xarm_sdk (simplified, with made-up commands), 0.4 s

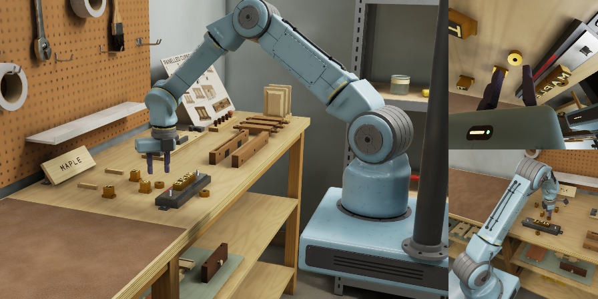R 631 -80 54, 0 1 -100, -78 -63 0, 35. Base. Camera -49 1279 551, 33 -90 -28, -94 -35 1
arm.set_servo_cartesian([630.8, -80.3, 54.4, -180.0, 0.4, -51.0])
arm.set_gripper_position(409)
base.move(0.0, 0.0, 0.0)

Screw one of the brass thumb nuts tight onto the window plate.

arm.set_servo_cartesian([631.1, -80.7, 41.2, -180.0, 0.4, -51.1])
base.move(0.0, -0.1, 0.0)
